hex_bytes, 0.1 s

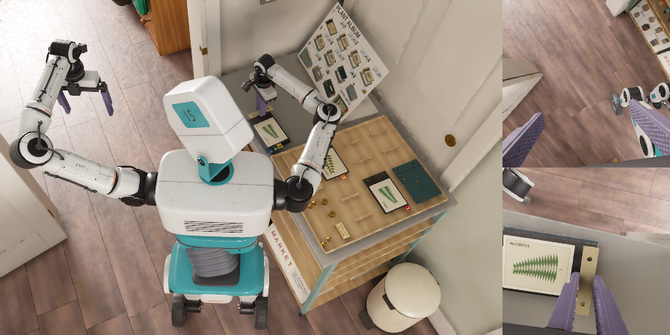R 99 1411 1135, 1 100 0, -49 0 87, 21. L -481 1163 917, 0 100 0, 100 0 -2, 128. Base. Camera 1476, 4 85 52, 100 -4 0

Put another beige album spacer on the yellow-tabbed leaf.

80780384B800800800E81800800800800800800000800800800
